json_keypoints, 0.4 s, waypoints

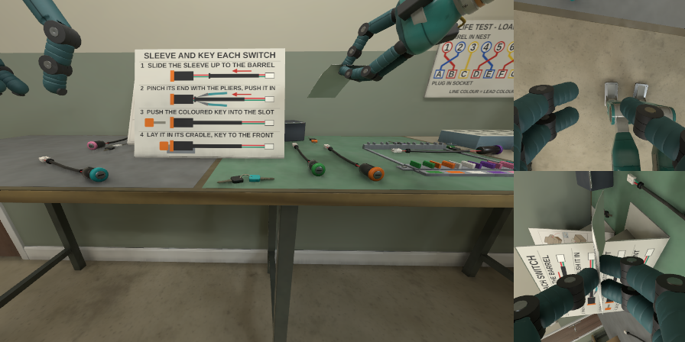R 581 -215 1012, 81 42 -41, -43 -5 -90, 0, tips 0 -8 144, 12 6 145, -12 7 146. L 433 233 969, 0 0 -100, 0 -100 0, 34, tips 0 26 145, 12 -25 147, -12 -25 146. Base. Head -4 20. Camera 188 -6 943, 94 -6 -34, -7 -100 0
{"right": {"points": [483.9, -265.4, 1061.3, 585.3, -214.6, 1020.8, 576.6, -215.6, 1002.8], "thumb": [0.0, -8.1, 144.0], "index": [11.5, 6.0, 145.5], "middle": [-11.5, 7.0, 145.8]}, "left": {"points": [433.2, 233.7, 1089.2, 433.4, 206.7, 969.3, 433.1, 260.3, 969.2], "thumb": [0.0, 25.9, 145.4], "index": [11.5, -24.9, 146.6], "middle": [-11.5, -24.6, 146.4]}, "base": [0.0, 0.0, 0.000], "head": [-0.068, 0.350]}

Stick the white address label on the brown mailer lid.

{"right": {"points": [483.0, -265.2, 1061.9, 584.5, -214.4, 1021.5, 575.8, -215.4, 1003.5], "thumb": [0.0, -5.5, 142.9], "index": [11.5, 4.2, 145.4], "middle": [-11.5, 5.4, 145.6]}, "left": {"points": [432.3, 233.9, 1089.6, 432.6, 206.6, 969.6, 432.4, 260.7, 969.5], "thumb": [0.0, 26.3, 145.0], "index": [11.5, -25.5, 146.5], "middle": [-11.5, -24.9, 146.4]}, "base": [0.6, 17.5, -0.002]}
